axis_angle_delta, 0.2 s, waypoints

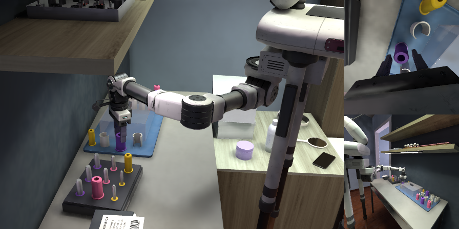R 694 255 846, 1 1 -100, 84 -55 0, 54. Base. Camera -20 1201 1555, 41 -79 -46, -88 -47 3

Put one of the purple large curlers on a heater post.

position: 0.0 0.0 -1.2; gripper: 2.9
base: 0.0 0.0 0.0
